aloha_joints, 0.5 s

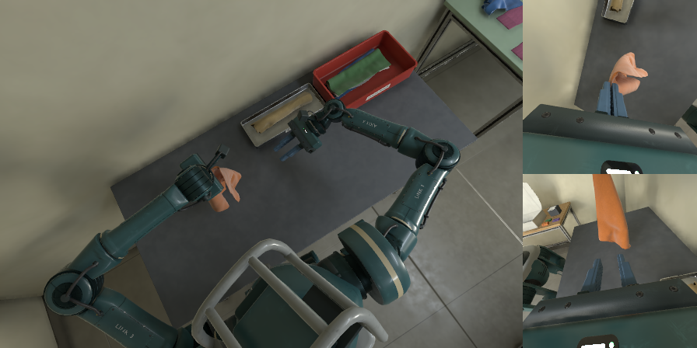R joints 70 70 -80 97 -31 62 -87, 441 -207 219, 1 92 -40, 100 -1 0, 28. L joints 119 23 -95 106 -87 79 0, 457 15 341, 41 -11 -91, -91 -12 -40, 2. Torso joints 463. Base. Camera 124 -43 1133, 30 -8 -95, -50 -86 -9
[2.070, 0.399, -1.665, 1.846, -1.510, 1.383, -0.007, 0.02, 1.216, 1.225, -1.398, 1.697, -0.533, 1.075, -1.511, 0.26, 0.463, 0.000, 0.000, 0.000]

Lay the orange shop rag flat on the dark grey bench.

[2.075, 0.400, -1.667, 1.851, -1.488, 1.399, 0.300, 0.01, 1.202, 1.239, -1.443, 1.793, -0.535, 0.897, -1.489, 0.25, 0.464, 0.000, 0.000, 0.000]
